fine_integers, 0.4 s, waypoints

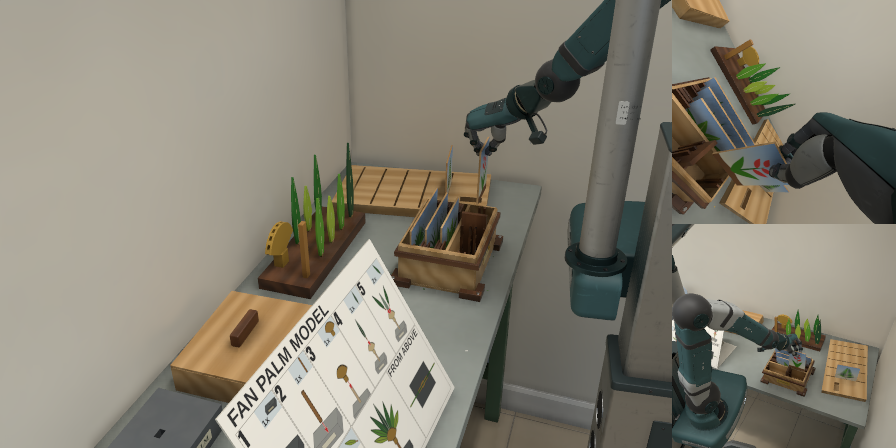R 313 370 253, 44 5 -89, 11 99 11, 0, tips 15 37 124, 21 51 126, 4 53 126. Base. Camera -1001 301 833, 83 25 -50, 26 -96 -5
31332,37046,25274,1827,26766,1177,47,1516,3654,12437,2138,5145,12582,422,5257,12552,0,0,0

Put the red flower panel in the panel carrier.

32185,37556,21851,1923,26959,768,0,1600,4265,12273,2132,4766,12469,430,5062,12469,-6,0,2
